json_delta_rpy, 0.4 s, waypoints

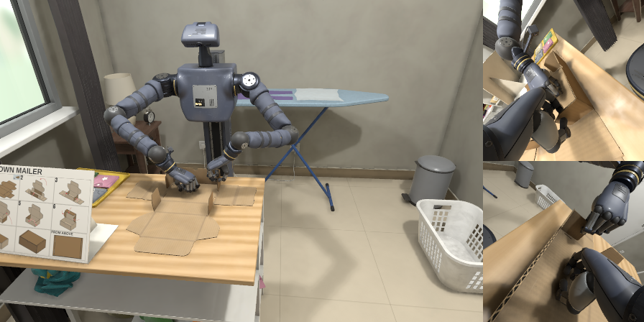R 510 -11 -4, 1 1 -100, 0 100 1, 2, tips 18 35 104, 19 60 105, 7 44 71, -10 41 63, -21 39 57. L 498 119 46, 17 0 -99, 0 100 0, 0, tips 18 -37 106, 19 -51 108, 6 -45 62, -10 -42 56, -22 -42 51. Base. Camera 1597 385 745, -87 -13 -47, -12 99 -3

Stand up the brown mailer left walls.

{"right": {"position": {"x": -2.4, "y": -3.3, "z": -9.7}, "rotation": {"roll": -0.7, "pitch": 0.3, "yaw": 0.2}, "grip": 0.05, "thumb": {"thumb_x": 0.1, "thumb_y": -2.9, "thumb_z": 2.7}, "index": {"index_x": -0.9, "index_y": 2.2, "index_z": 2.7}, "middle": {"middle_x": 0.0, "middle_y": 0.0, "middle_z": 1.0}, "ring": {"ring_x": 0.0, "ring_y": 0.0, "ring_z": 1.0}, "little": {"little_x": 0.5, "little_y": 0.0, "little_z": 0.7}}, "left": {"position": {"x": -42.4, "y": -0.1, "z": 20.2}, "rotation": {"roll": 0.1, "pitch": 0.0, "yaw": 0.0}, "thumb": {"thumb_x": 1.2, "thumb_y": -8.7, "thumb_z": -4.1}, "index": {"index_x": 2.4, "index_y": 8.3, "index_z": -5.2}, "middle": {"middle_x": 0.0, "middle_y": 0.5, "middle_z": 0.7}, "ring": {"ring_x": -0.5, "ring_y": 0.5, "ring_z": 0.6}, "little": {"little_x": 0.4, "little_y": 0.0, "little_z": -0.2}}}
